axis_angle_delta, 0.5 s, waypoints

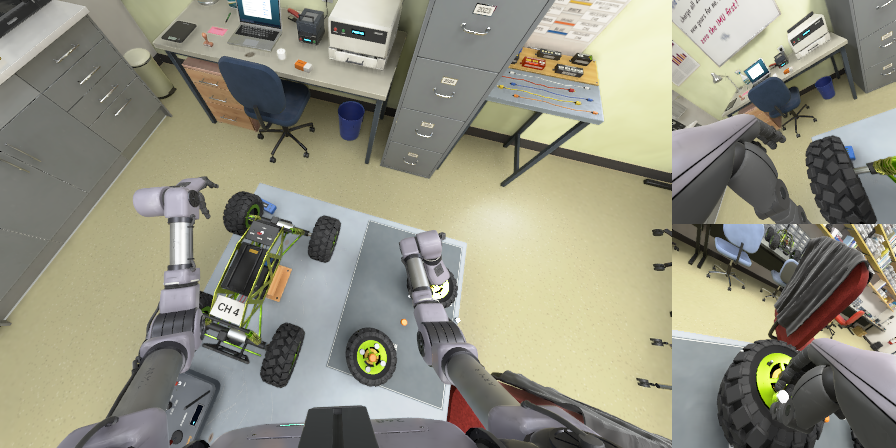R 339 -390 861, 0 0 -100, -83 -55 0, 14, tips 15 31 124, 22 60 125, 5 60 125, -12 43 55, -28 40 51. L 593 424 1073, 0 0 -100, -100 0 0, 96, tips 15 12 123, 26 -105 124, 5 -106 125, -16 -106 122, -40 -102 103. Base. Camera 216 -2 1773, 36 -1 -93, -4 -100 0

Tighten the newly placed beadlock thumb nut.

right position: 0.0 0.3 0.2; rotation: -0.01 0.00 1.00 65.2; gripper: 2.6; thumb: 0.0 -0.4 0.0; index: 0.1 0.8 0.0; middle: 0.0 0.7 0.0; ring: 0.0 -0.2 0.8; little: 0.0 -0.2 0.7
left position: 0.0 0.0 0.0
base: 0.0 0.0 0.0
